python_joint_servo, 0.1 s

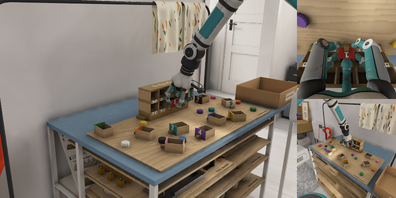R joints 10 42 102 0 15 -36, 674 -111 81, 35 -6 -94, 85 44 29, 42, tips 0 -35 147, 33 -11 147, 20 23 148, 13 -17 93, -28 -12 147. Torso joints 655. Base. Camera 83 1043 487, 51 -80 -30, -84 -54 1
arm.servo_j([0.180, 0.726, 1.784, 0.002, 0.268, -0.623])
arm.gripper.move(0.042)
arm.move_thumb(0.000, -0.035, 0.147)
arm.move_index(0.033, -0.011, 0.147)
arm.move_middle(0.020, 0.023, 0.148)
arm.move_ring(0.013, -0.017, 0.093)
arm.move_little(-0.028, -0.012, 0.147)
torso.move(0.655)
base.move(0.000, 0.000, 0.000)

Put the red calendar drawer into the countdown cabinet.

arm.gripper.move(0.047)
arm.move_thumb(0.000, -0.034, 0.146)
arm.move_index(0.034, -0.011, 0.147)
arm.move_middle(0.026, 0.031, 0.147)
arm.move_little(-0.036, -0.014, 0.146)
